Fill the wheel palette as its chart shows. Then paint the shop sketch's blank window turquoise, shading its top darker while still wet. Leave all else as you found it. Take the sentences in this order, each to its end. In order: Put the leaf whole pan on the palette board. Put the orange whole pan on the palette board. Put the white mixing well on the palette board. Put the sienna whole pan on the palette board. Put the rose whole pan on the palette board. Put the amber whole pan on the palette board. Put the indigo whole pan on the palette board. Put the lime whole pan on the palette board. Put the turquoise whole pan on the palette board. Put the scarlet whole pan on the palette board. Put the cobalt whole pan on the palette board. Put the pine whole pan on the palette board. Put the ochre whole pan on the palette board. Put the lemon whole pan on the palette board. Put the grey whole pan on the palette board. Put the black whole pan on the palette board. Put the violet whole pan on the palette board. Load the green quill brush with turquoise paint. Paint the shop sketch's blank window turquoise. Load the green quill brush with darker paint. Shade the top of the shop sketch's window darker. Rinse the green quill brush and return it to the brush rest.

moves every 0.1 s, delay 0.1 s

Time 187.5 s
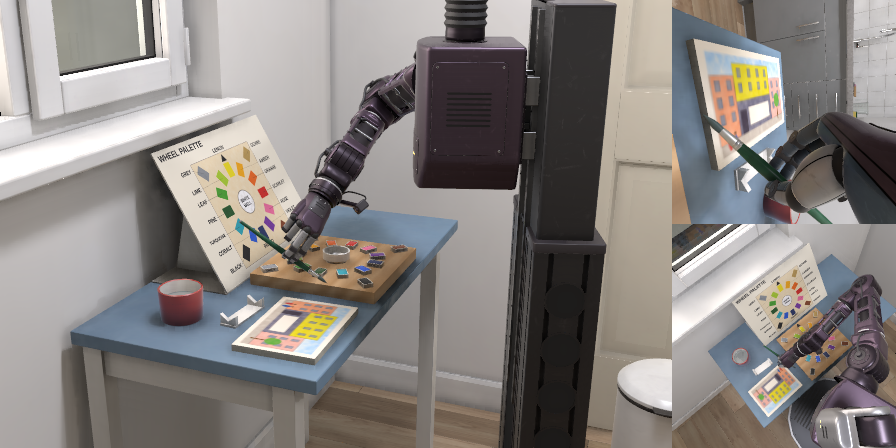C518 R474634607439579503496500400008t512528605i520550605m505549605r491536547l482535543e521579689

R481508467501515500500
R483507471501515500500
R487506477500513500500
R492504483500510501500
R496502491
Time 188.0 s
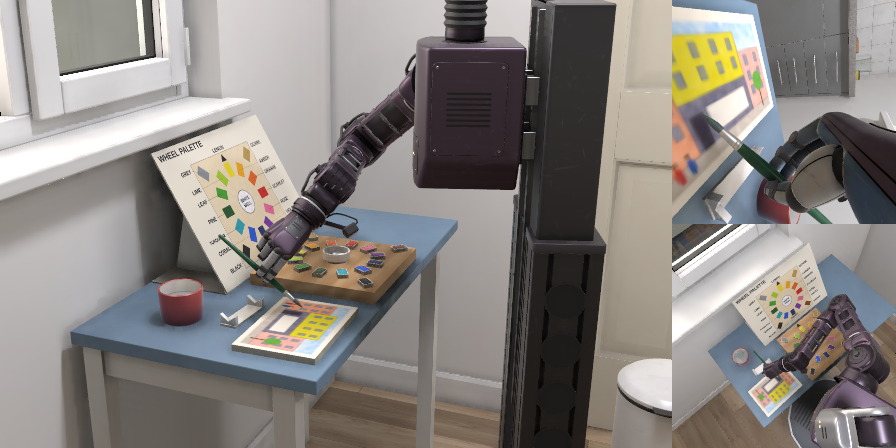C518 R465637593441579518471500404008t512528605i520550605m505549605r491536547l482535543e509597672

R499500497500502500500
hold
hold
R500500499
hold
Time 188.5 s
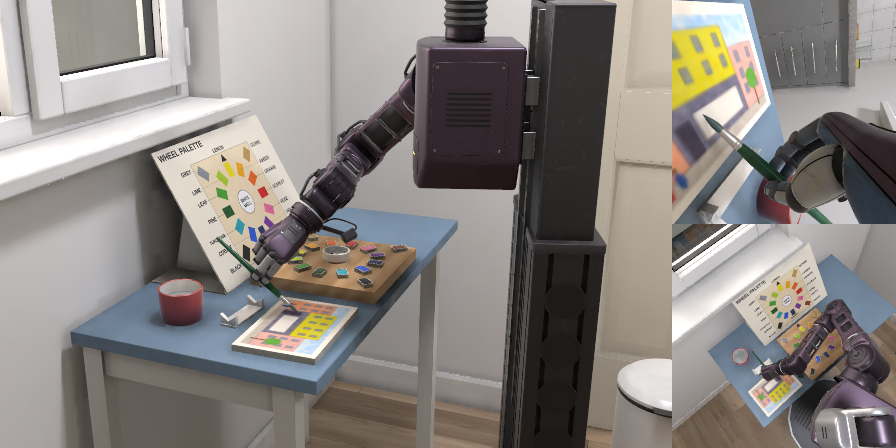C518 R464638591442579521466500406008t512528605i520550605m505549605r491536547l482535543e508599669

hold
R500500499
hold
hold
R495506500
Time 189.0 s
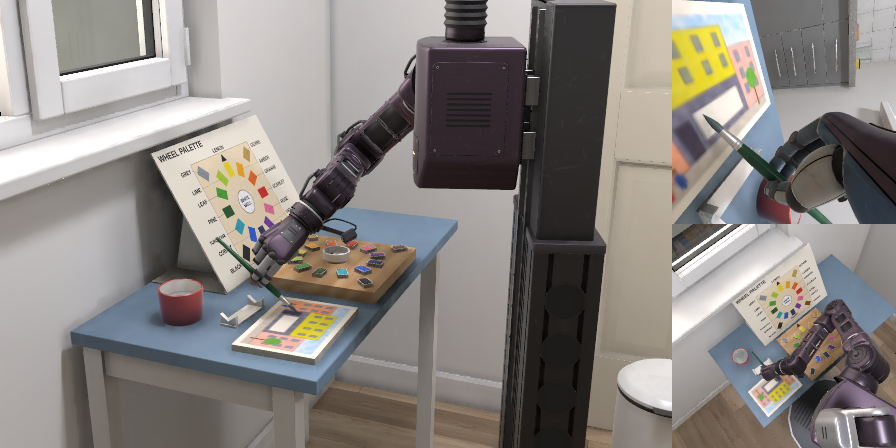C518 R464638591442579521466500406008t512528605i520550605m505549605r491536547l482535543e508599669

R491511501
R491509495
R493503487
R493500480e486505483
R492500477
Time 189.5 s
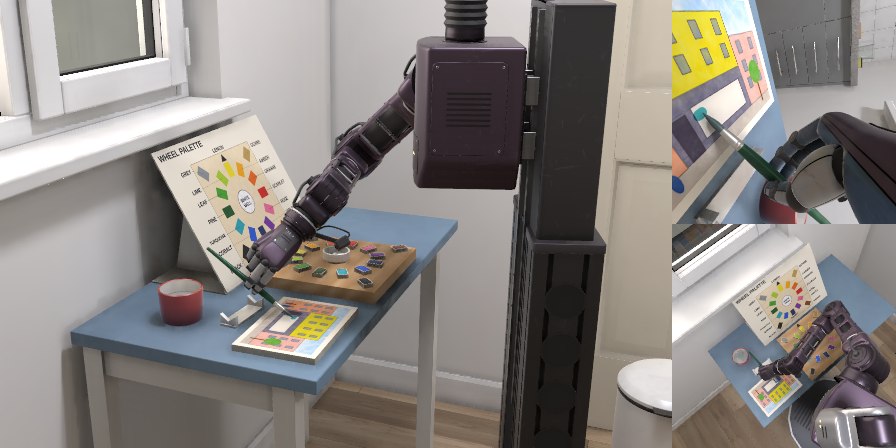C518 R461641589442579521466500406008t512528605i520549605m505549605r491536547l482535543e507601667

R491500477
R492500478
R494499482
R496499488
R496499494
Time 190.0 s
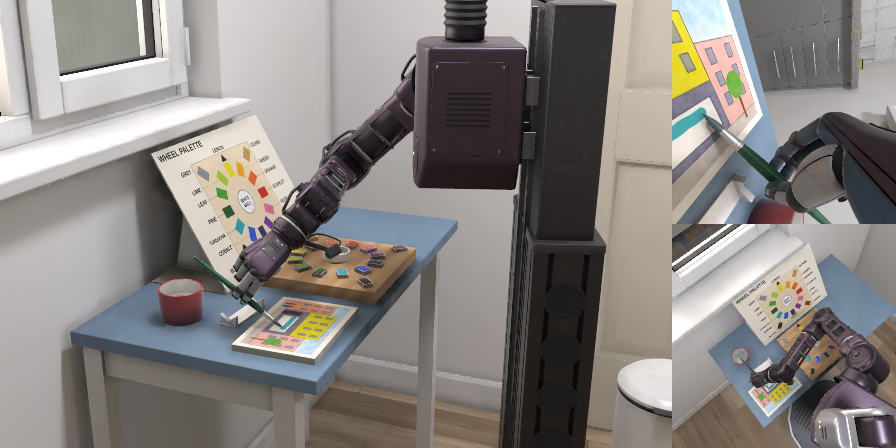C518 R457641578442579521466500406008t512528605i520549605m505549605r491536547l482535543e501604657

R496500500
R499500507
R503500513
R508500518
R509500522
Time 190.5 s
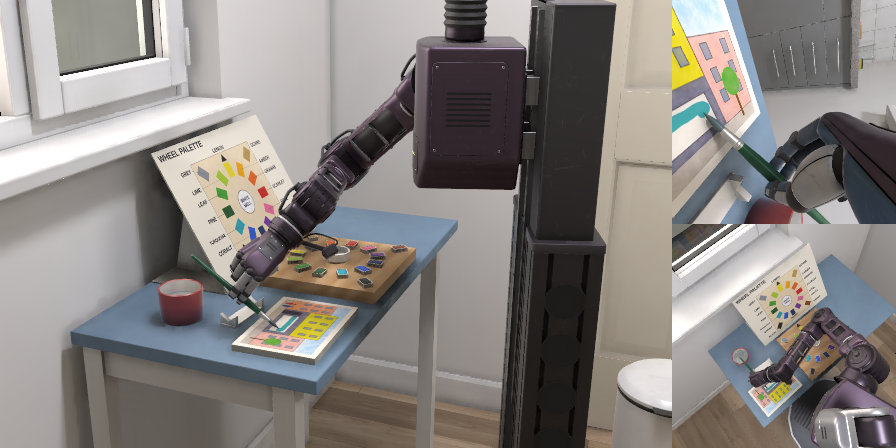C518 R456641580442579521466500406008t512528605i520549605m505549605r491536547l482535543e501603658

R509500522
R508500521
R507500516
R504500511
R500500506
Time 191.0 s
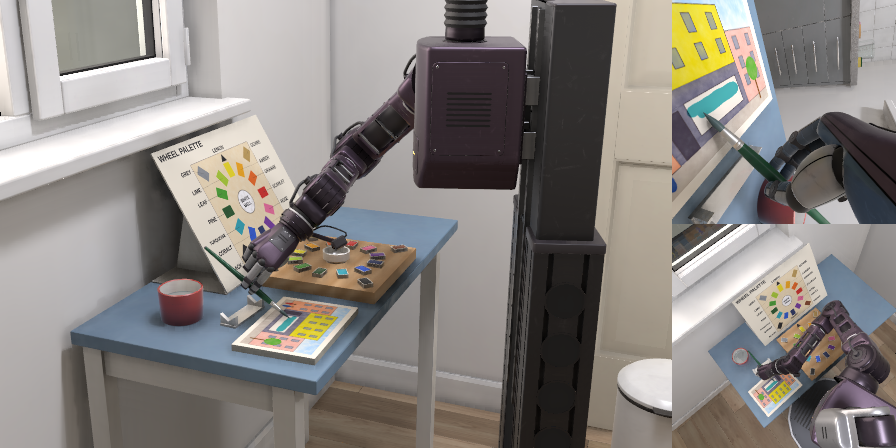C518 R460641590442579521466500406008t512528605i520549605m505549605r491536547l482535543e507600668

R496500502
R494500495e493499495
R494500487e488502489
R493500480
R492500476t502516495
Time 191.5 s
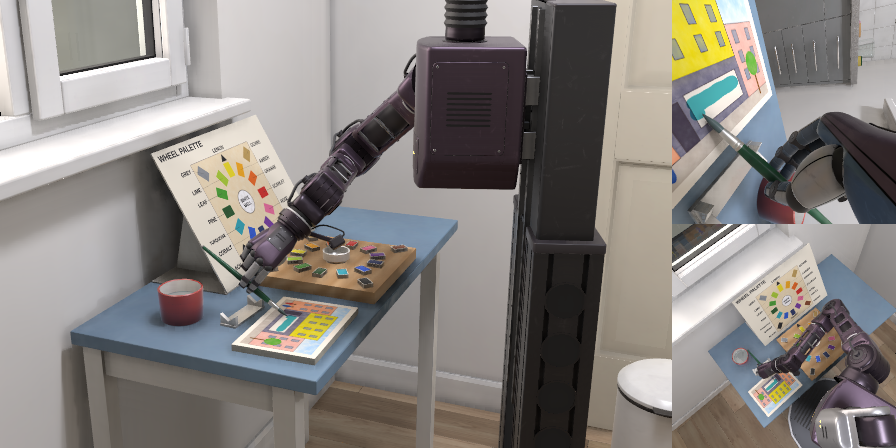C518 R458641590442579521466500406008t512528605i519549605m505549605r491536547l482535543e506599667

R491499475
R492500477
R494500483
R496500488
R496500494
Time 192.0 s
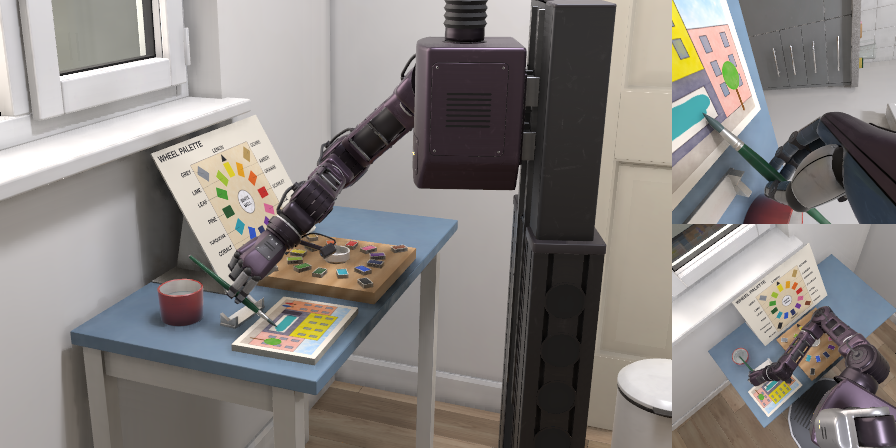C518 R455641579442579521466500406008t512528605i520549605m505549605r491536547l482535543e500603658

R496500499
R499500506
R504500513
R508500519
R509499522
